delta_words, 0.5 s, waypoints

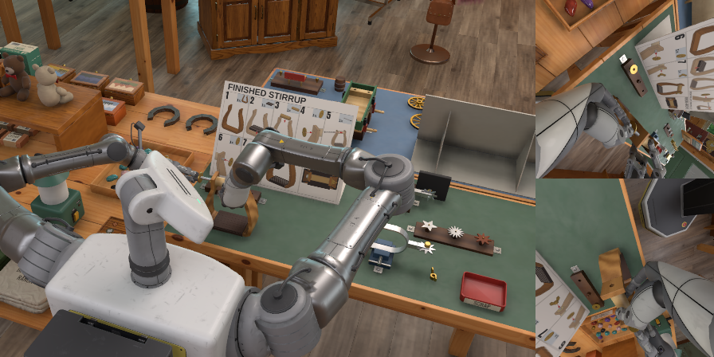R -74 1024 1235, -32 36 88, -12 90 -41, 7, tips 16 36 133, 17 69 134, 7 48 68, -11 47 60. L -173 1030 1270, 97 -2 -24, -10 -94 -33, 0, tips 17 -40 133, 18 -62 135, 7 -48 68, -11 -47 60. Base. Camera 1183, 2 63 78, 100 -3 0

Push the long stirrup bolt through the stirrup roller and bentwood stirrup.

R right 0 close 7t498538481i509453471m500500500 L right 17 up 1 near 6 tipaway 0t499462479i510546468m500501500r500500500 B500500500
